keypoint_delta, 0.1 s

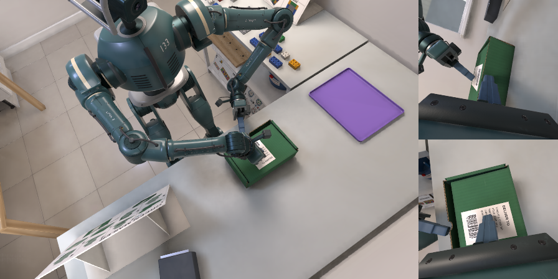R 67 868 361, 42 88 22, 53 -4 -85, 0. L 7 895 459, 7 20 -98, -11 98 19, 0. Base. Camera 1765, -13 89 44, 99 14 0

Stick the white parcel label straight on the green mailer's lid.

R500509500500499501500500501 L500500500501500500501500500
